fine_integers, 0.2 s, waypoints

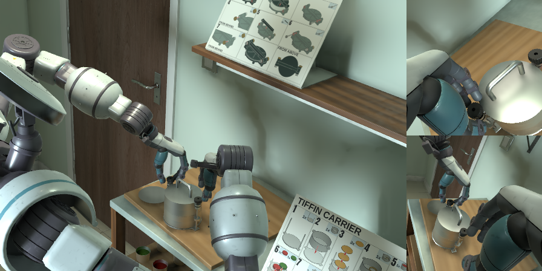R 606 -125 1122, -3 25 -97, 62 76 18, 33, tips 22 31 153, 34 84 154, 9 85 154. L 683 146 996, -3 -6 -100, -96 27 2, 32, tips 21 -31 153, 34 -84 154, 9 -84 155. Base. Camera -379 -1217 2075, 58 66 -47, 77 -63 7
60633,-12528,112237,-9925,-28468,-3409,3293,2161,3133,15309,3361,8444,15447,893,8489,15438,68330,14601,99592,18619,-24501,454,3221,2131,-3123,15319,3389,-8386,15431,890,-8382,15466,0,0,0

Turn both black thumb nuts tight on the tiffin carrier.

63503,-8390,109727,-10293,-28015,-2673,3308,2156,3122,15291,3356,8397,15469,817,8480,15441,68301,14547,99540,20174,-23024,841,3250,2147,-3080,15319,3387,-8410,15429,886,-8433,15376,80,55,8
